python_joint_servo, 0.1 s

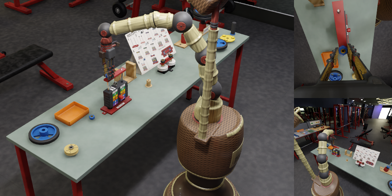R joints -25 12 15 80 0 74 -58, 573 249 252, 0 0 -100, -99 13 0, 31. Torso joints 97. Base. Camera -687 1802 1463, 44 -69 -57, -84 -54 1
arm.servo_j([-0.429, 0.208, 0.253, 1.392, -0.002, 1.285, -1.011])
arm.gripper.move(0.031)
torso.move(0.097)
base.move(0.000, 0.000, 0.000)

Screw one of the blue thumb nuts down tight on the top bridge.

arm.servo_j([-0.430, 0.208, 0.255, 1.392, -0.001, 1.286, -0.522])
arm.gripper.move(0.026)
